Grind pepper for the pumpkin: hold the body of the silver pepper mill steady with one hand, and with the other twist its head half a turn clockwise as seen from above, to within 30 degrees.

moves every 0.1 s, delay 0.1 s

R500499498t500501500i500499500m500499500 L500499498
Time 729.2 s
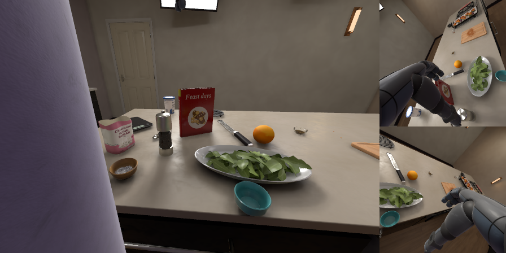C522 R546484283500600499582500557083t517489604i526592607m507592607e565447204 L479460349499600500417499444083t517511604i526408607m507408607e397455327

R498501500502499502500t500504501i500497500m500498500 L500503500500497500500
R495504502506497504500t500516504i500488502m500494501 L500509502500493500500
R493508505509496506500t500501500i500498500m500498500 L500516504500488500500
R491511508512495509500 L501522507500485500500
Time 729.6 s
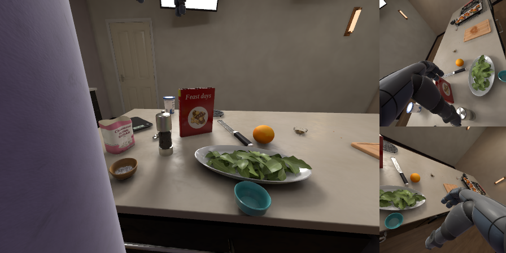C522 R545485285496600505581500559075t517497606i526587607m507587607e567448204 L479464350499600499422499437083t517511604i526408607m507408607e397456327

R489512509513494511500 L500526508500483500500
R489512509513493511500 L500526508501483500500
R490512510513493511500t500499500 L499526508501483500500
R490513510512493511500 L498527508500483500500
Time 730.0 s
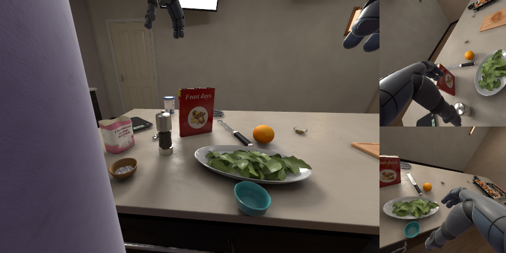C522 R540491290479595523575500567081t517492605i526589607m507589607e572457201 L480475355500600500441500420083t517511604i526408607m507408607e397462329

R489513509512494512500 L497527508500483500500
R489513510512494512500 L497527509500484501500
R490513510512493512500 L496528508500484501500
R490513510511494513500 L495529508500484500500
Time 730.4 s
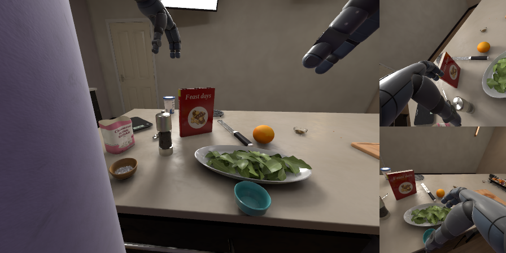C522 R535497296460584536568500574082t517492605i526589607m507589607e577469199 L479488359499600499463499407083t517511604i526408607m507408607e398468331

R490513510511494513500 L495529508500484500500
R490512510511494513500 L494529509501484500500
R490512510510494514500 L493528508501485500500
R489512510510494514500 L493529508500485500500
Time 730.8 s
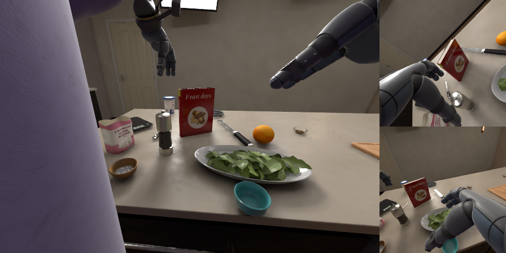C522 R530503301441568544560501580082t517492605i526589607m507589607e578483198 L477501364500600500487500401083t517511604i526408607m507408607e399474333

R489512511510493514500 L492530508500484501500
R489512511509493514500 L491529508501485500500
R489513510509494514500 L491530508500486500500
R488512510509494514500 L490531509500485500500
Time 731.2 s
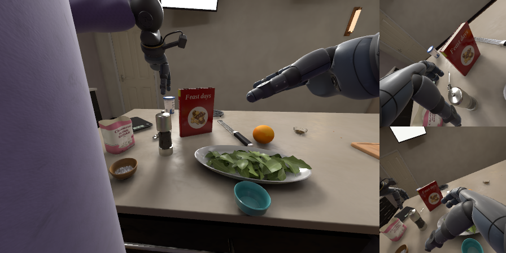C522 R525509307424547545551501586082t517492605i526589607m507589607e576497199 L474515368500600500510500401083t517511604i526408607m507408607e400472333

R489510509507495513500 L491525507501487500500
R493507506505496510500 L493518505500491500500
R496503503503498506500 L496510502500495500500
L498503499
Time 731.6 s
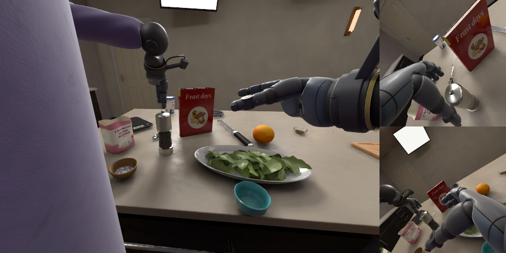C522 R521512311414528543545501589082t517492605i526589607m507589607e572502201 L471526372499600499527500404083t517511604i526408607m507408607e403468334

hold
hold
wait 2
R499498498
R498497496501500500500 L498497497500499500500
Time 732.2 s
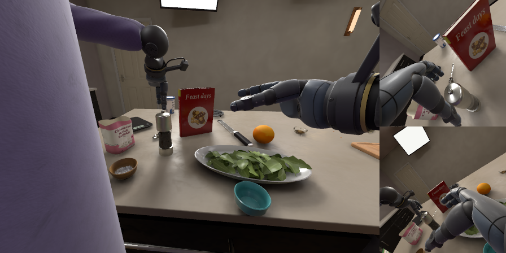C522 R521513311414528543545501589082t517492605i526589607m507589607e572502202 L471527372499600500528500404083t517511604i526408607m507408607e403468334

L498496497
hold
R499498498
hold
L499499498t500498501i500502500m500502500
L498508501t500496501i500505500m500505500
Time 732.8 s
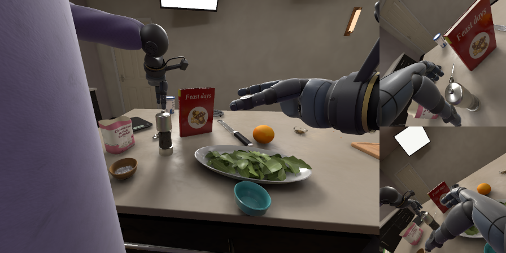C522 R521512311414527543545500589082t517492605i526589607m507589607e572503201 L470526372499600499529500404083t517511604i526408607m507408607e403468334

L497521504t500496501
L496529505t500493501i500505500m500505500
L497530502t500494500i500505500m500505500
L498523500t500495500i500505500m500505500
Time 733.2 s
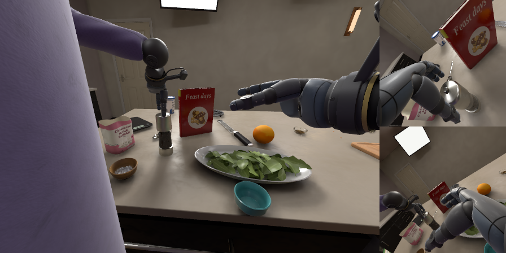C522 R521512311414527543545500589082t517492605i526589607m507589607e572503201 L470535374499600499529500404077t517506605i526413607m507413607e405469335

L499514499t500496500i500505500m500505500
L500506498t500495500i500505500m500505500
Lt500494500i500505500m500505500
Lt500495500i500505500m500505500
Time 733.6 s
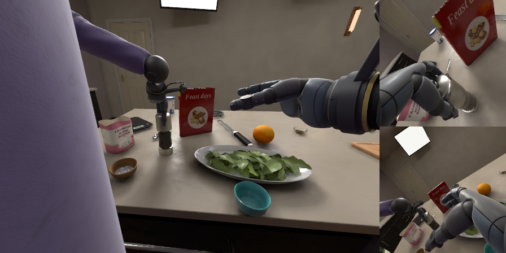C522 R521512311414527543545500589082t517492605i526589607m507589607e572503201 L469543374499600499529500404065t517500606i526419607m507419607e408468336

Lt500495500i500505500m500505500
Lt499500500i500505500m500505500
Lt500501500i500501500m500505500
Li500499500m500505500
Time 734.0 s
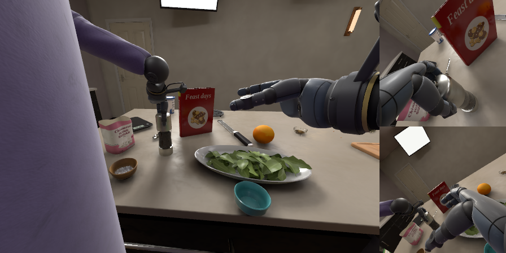C522 R521512311414527543545500589082t517492605i526589607m507589607e572503201 L469543374499600499529500404056t517495606i526424607m507424607e408468336

Lm500505500
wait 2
Li500498500
Lt500497500i500501500m500501500
Lt500493501i500504500m500502500
Lt500489500i500507499m500504499
Lt500489500
Li500508499
Lt501490500m500504500
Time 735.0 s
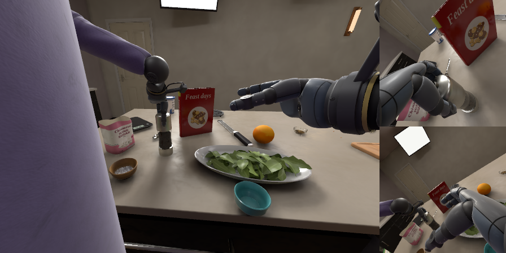C522 R521512311414527543545500589082t517492605i526589607m507589607e572503201 L469543374499600499529500404053t516495606i526426606m507426606e408468336

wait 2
L500493497
L502486494500501500500
L506479487
L510473480501501500500
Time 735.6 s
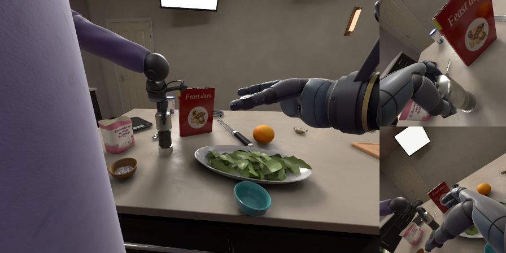C522 R521512311414527543545500589082t517492605i526589607m507589607e572503201 L470541373499600499528499404053t516495606i526427607m507427607e407468336

L514469474501502500500
L517468469500502500500
L519469467500502500500
L520470466500503500500
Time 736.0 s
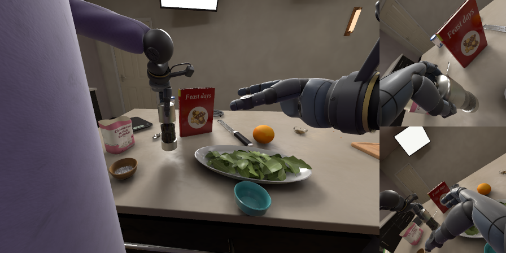C522 R521512311414527543545500589082t517492605i526589607m507589607e572503201 L476529363499600500526500403053t516495606i526427607m507427607e409462335

L520471465499503500500
L521472465499502499500
L522472465500502499500
L522472465500503500500
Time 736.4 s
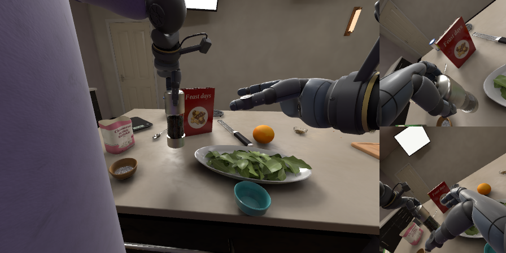C522 R521512311414527543545500589082t517492605i526589607m507589607e572503201 L485517348500600500522500402053t516495606i526427607m507427607e418449334

L523473465500503500500
L523475467499503500500
L519479473
L514485481500502500500
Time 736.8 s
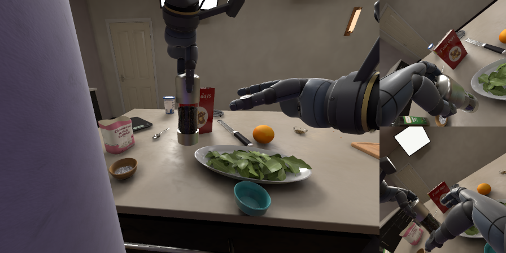C522 R521512311414527543545500589082t517492605i526589607m507589607e572503201 L495506333499600500517500402053t516495606i526427607m507427607e431436330

L507491490
hold
hold
L500498499
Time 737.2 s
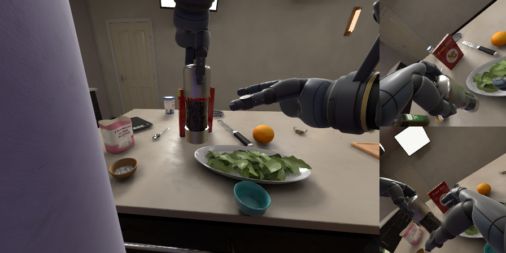C522 R520512311414527543545500589082t517492605i526589607m507589607e572503201 L499503329499600500516500401053t516495606i526427607m507427607e435432327

R497499499t500505501i500495500m500495500 Lt502487500i500509499m500505500
R490504507 Lt503479498i500514497m500507499
R481510517t500505500i500495500m500495500 Lt503477498i500516497m500508499
R472514524t500504500i500495500m500495500 Lt502476497i500517497m500509499
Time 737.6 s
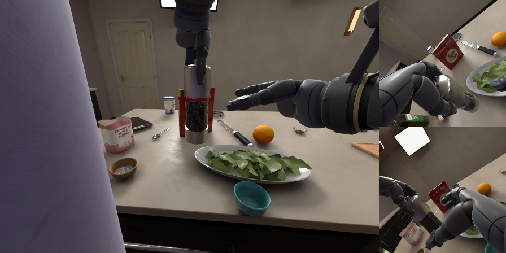C522 R519513313414527543545500589075t517495606i526586607m507586607e570504203 L499503329499600500516500401053t517495606i526427607m507427607e435432328

R469516526t500503500i500495500m500495500
R470514523t500504500i500495500m500495500
R475510518t500504500i500495500m500495500
R483506511i500495500m500495500
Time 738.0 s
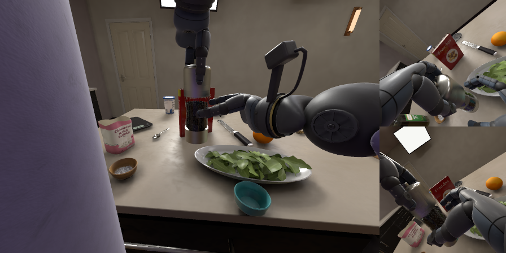C522 R507520324414527543545500589065t517499606i526580607m507580607e558507214 L499503329499600500516500401052t517494606i526427607m507427607e435432327

R490503505t500503500i500495500m500495500
R495501501t500504500i500495500m500495500
Ri500495500m500495500
R499498498t500503500i500495500m500495500
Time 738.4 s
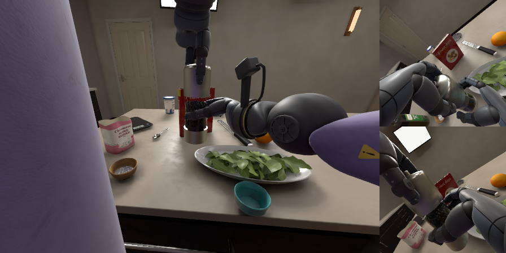C522 R502523328414527543545500589055t517504606i526574607m507574607e553508219 L499503329499600500516500401052t516494606i526427607m507427607e435432327

Rt500503500i500495500m500501500
Rt500509500i500501500
Rt500503500i500497500m500498500
Rt501511499i500489498m500494499
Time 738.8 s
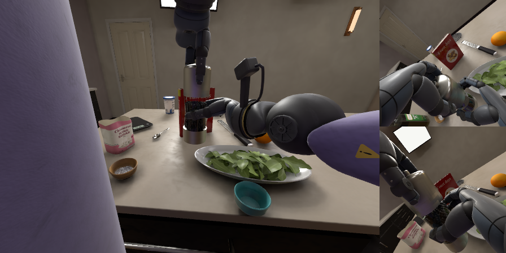C522 R501523329414527543545500589050t517508606i526573607m507573607e553508219 L499503329499600500516500401052t516494606i526427607m507427607e435432327

Rt501518498i500482496m500489498
Rt501521497i500483496
Rt501523497i500482496m500489498
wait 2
L500498499500511499500t504476497m500509499
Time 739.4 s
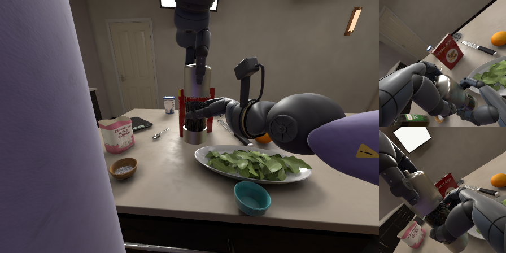C522 R502523329414527543545500589047t517508606i526570606m507570606e553508219 L499503329499600499516500401052t516495606i526427607m507427607e435432327

L500498499500525499500
L499498499501537500500e463526512
L499497499501546500500
R498498497 L500497499500547499500e453540509
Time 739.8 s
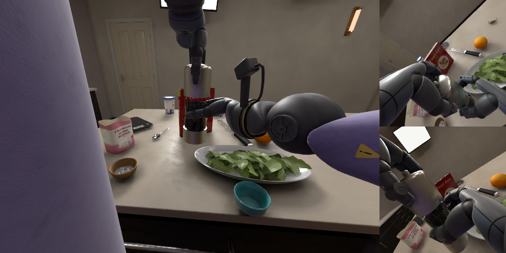C522 R502523329414527544545500589047t517508606i526570606m507570606e552508219 L499503329499600499482499402052t518495606i526427607m507427607e425438330

L500498499501544499500
L501498498501542500500
L501498498501541500500
L501498499501539499500
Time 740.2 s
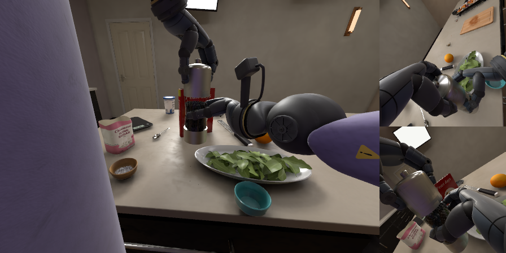C522 R502523329414527544545500589047t517508606i526570606m507570606e553508219 L499503329499600499424499435052t519495606i526427607m507427607e408456333

L500498499501538499500t500476497
L500498498501538500500
L500498498501538500500
L500498498501538499500
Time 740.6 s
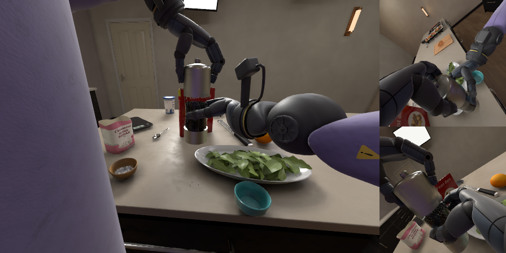C522 R502523329414527544545500589047t517508606i526570606m507570606e553508218 L500503329499600499401499487052t518495606i526427607m507427607e403467334

L500498498501538499500e513496505
L500498498500540500500e518493507
L500499498500542500500
L500499498501543500500t499476497
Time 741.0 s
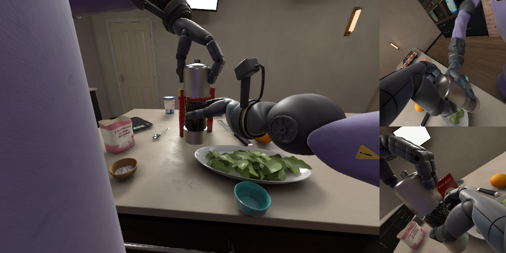C522 R502523329414527544545500589047t517508606i526570606m507570606e553508219 L500503329499600499410500544052t518495606i526427607m507427607e408465336

L499498497501547500500
L499498497501548500500e540488507
L499499497500540500500
L499499498500528500500
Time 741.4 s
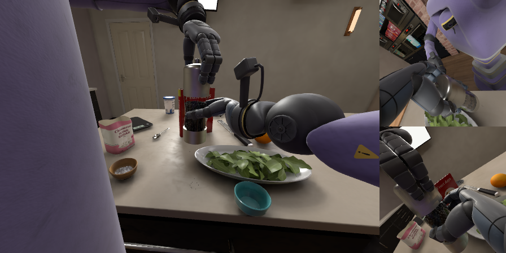C522 R502523329414527544545500589047t517508606i526570606m507570606e552509219 L500502328499600499459500591052t518494606i526427607m507427607e422458338

L499498498501514500500
L499498498501504500500
L499498498501501500500
hold
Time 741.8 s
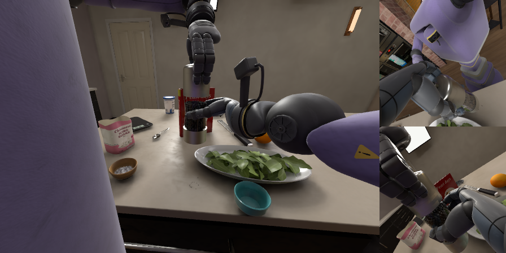C522 R502523329414527544545500589047t517508606i526570606m507570606e552509219 L500502328499600499483501599052t517494606i526427607m507427607e428456339

Rt501519497i500487497m500493499
R500498496t500507500i500495500m500497500
R500497496t500499500i500501500m500501500
R500497496t500497500i500503500m500503500
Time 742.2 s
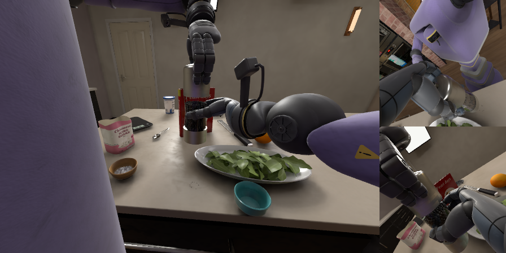C522 R502523329414527544545500589047t517507606i526570606m507570606e553508218 L500502328499600499484501599052t517494606i526427607m507427607e428456339

Rt500495500i500505500m500505500
Rt500485499i500517500m500517500
Rt500484498i500523499m500521499
Ri500516499m500516499
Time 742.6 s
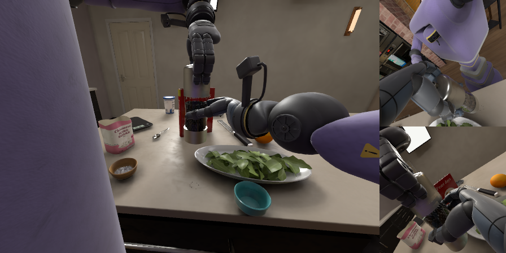C522 R502522328414527543545500589061t517501606i526577607m507577607e553508218 L500502328499600499484501599051t515494605i526427607m507427607e428456339

Ri500507500m500507500
hold
R499498496i500499500m500499500
Ri500499500m500499500
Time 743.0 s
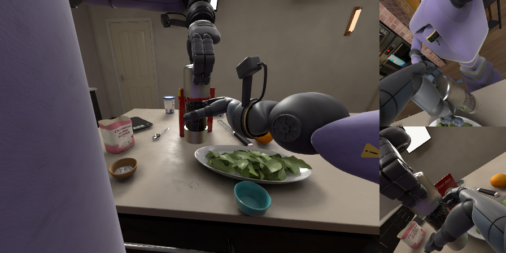C522 R502523328414527543545500589083t517489604i526593607m507593607e553508218 L500502328499600500484500599051t515494605i526427607m507427607e428456339

hold
hold
R504496493 Lt503478498i500515497m500508499
R511493488 Lt503482499i500513498m500507499
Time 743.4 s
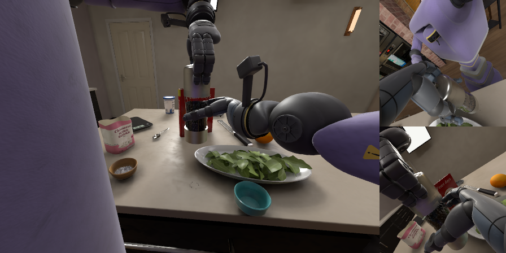C522 R502522328414527543545500589083t517489604i526592606m507592606e553508218 L500502328499600500484500599051t515494605i526427607m507427607e428456339

R521489481 Lt503484499i500511498m500506499
R529484474 L498499499t502485499i500510498
R532483471 L492504506500498500500t502486500m500505500
R530484473 L486510515500496500500t502487500i500509499
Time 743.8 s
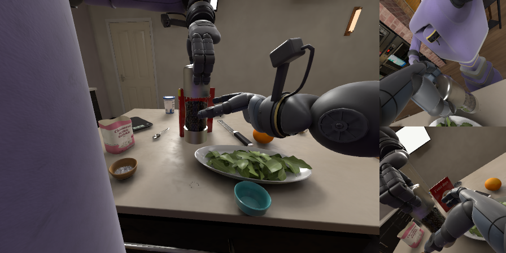C522 R511518321414527544545500589083t517489604i526592606m507592606e562507211 L499503328499600500484500599052t516495606i526427607m507427607e428456339

R522487478e523476483 L480516524500494500500t502488500
R515490484e517478487 L476521529501493500500
R507494490e508488494 L476522531501493500500
Re502495499 L477523531500493501500t501488500i500508499m500504500
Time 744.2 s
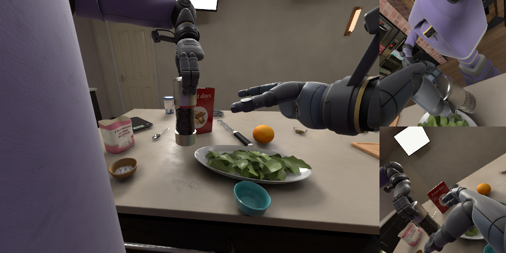C522 R522513312414527544545500589083t517489604i526592606m507592606e573499202 L492510339500600500475500597053t517495606i526427607m507427607e421462339

R499498497 L478523530500493501500
L478524531501493500500
L480524531501493500500t501489500
L480525530501493500500e505502502
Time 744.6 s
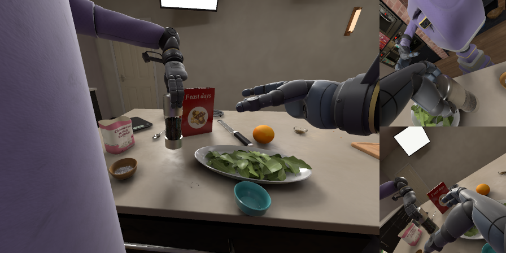C522 R523513311414527543545500589083t517489604i526592606m507592606e574498201 L482522353500600499465501594053t517495606i526427607m507427607e416468339

L481526530501494500500
L482525528501494500500
L485523522501495501500
L489518516501497501500
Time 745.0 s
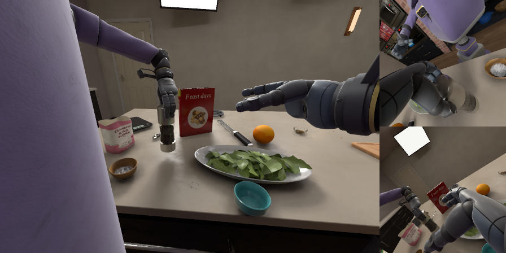C522 R523513311414527543545500589083t517489604i526592606m507592606e574498201 L474534367500600499456501590053t517495606i526427607m507427607e418470340

L493513510
L496510505
L498506502
L499502500
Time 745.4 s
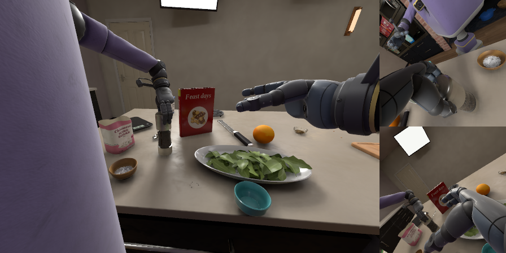C522 R523513311414527543545500589083t517489604i526592606m507592606e574498201 L471542373499600500453500588053t517495606i526427607m507427607e423472341

L499501498
hold
hold
hold
hold
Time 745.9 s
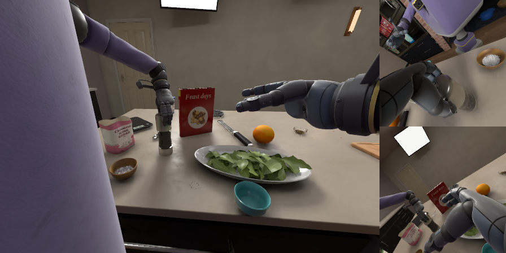C522 R523513312414527543545500589083t517489604i526592606m507592606e574498202 L471543374499600500453500588053t517495606i526427607m507427607e423473342

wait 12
L500498498
hold
hold
R498498498 L499498498
L500497498
hold
R499499498 L500498498
hold
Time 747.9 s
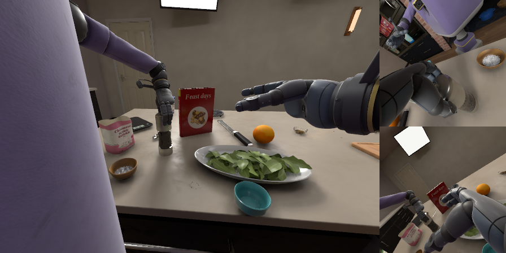C522 R523513312414527543545500589083t517489604i526592606m507592606e573498202 L471543374499600500453500588053t517495606i526427607m507427607e423473341

Lt500491500i500506499m500503500
L499500498t500497500i500502500m500501500
L499502498t500501500i500499500m500499500
Lt500503500i500497500m500497500
